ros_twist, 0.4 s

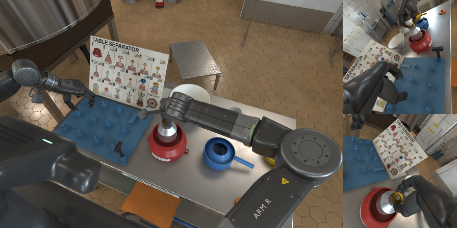R 468 -4 191, 0 1 -100, 81 59 0, 26, tips 13 26 124, 24 67 125, 6 67 125, -10 41 57, -22 42 51. L 398 332 194, 1 0 -100, -71 70 0, 42, tips 15 -18 125, 23 -75 126, 6 -75 125, -10 -40 66, -22 -39 59. Base. Camera 62 -188 810, 56 23 -79, 39 -92 1

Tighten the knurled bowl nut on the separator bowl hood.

right_twist: {linear: {x: 0.002, y: 0.001, z: 0.000}, angular: {x: 0.00, y: 0.01, z: -1.94}}
right_gripper: {position: 0.012}
right_thumb: {thumb_x: 0.000, thumb_y: -0.011, thumb_z: 0.003}
right_index: {index_x: -0.001, index_y: 0.006, index_z: 0.002}
right_middle: {middle_x: 0.000, middle_y: 0.003, middle_z: 0.001}
right_ring: {ring_x: 0.001, ring_y: 0.003, ring_z: -0.002}
right_little: {little_x: 0.000, little_y: 0.000, little_z: 0.000}
left_twist: {linear: {x: 0.000, y: 0.000, z: 0.000}, angular: {x: 0.00, y: 0.00, z: 0.00}}
left_gripper: {position: 0.042}
left_thumb: {thumb_x: 0.000, thumb_y: 0.000, thumb_z: 0.000}
left_index: {index_x: 0.000, index_y: 0.000, index_z: 0.000}
left_middle: {middle_x: 0.000, middle_y: 0.000, middle_z: 0.000}
left_ring: {ring_x: 0.000, ring_y: 0.000, ring_z: 0.000}
left_little: {little_x: 0.000, little_y: 0.000, little_z: 0.000}
cmd_vel: {linear: {x: 0.000, y: 0.000}, angular: {z: 0.000}}
